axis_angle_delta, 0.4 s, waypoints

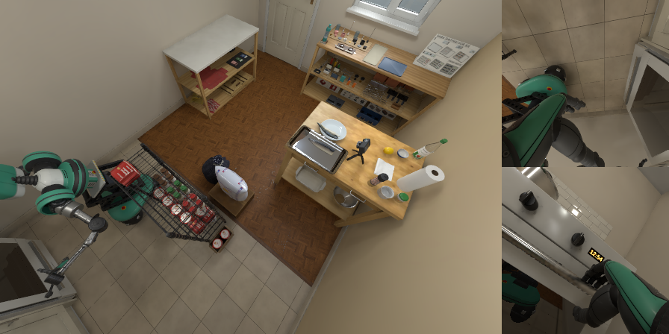R 878 -101 760, 78 16 -61, 60 12 79, 51, tips 15 15 124, 21 81 126, 4 83 126, -12 81 122, -28 80 109. L 396 517 752, 59 -80 -12, 28 6 96, 96, tips 15 12 123, 21 -103 125, 4 -106 125, -13 -107 122, -28 -105 102. Base. Camera -669 1280 2077, -30 -31 -90, -76 65 2

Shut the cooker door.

right position: 3.1 0.6 0.2; rotation: -0.22 0.97 -0.10 2.1; gripper: 4.8; thumb: 0.0 0.0 0.0; index: 0.0 -0.3 0.0; middle: 0.0 -0.4 -0.1; ring: 0.0 -0.2 0.0; little: 0.0 0.0 0.0
left position: 0.0 0.0 0.0; thumb: 0.0 0.0 0.0; index: 0.0 -0.3 -0.1; middle: 0.0 -0.1 0.0; ring: 0.0 0.1 0.0; little: 0.0 0.0 0.1
base: 0.0 0.0 0.0
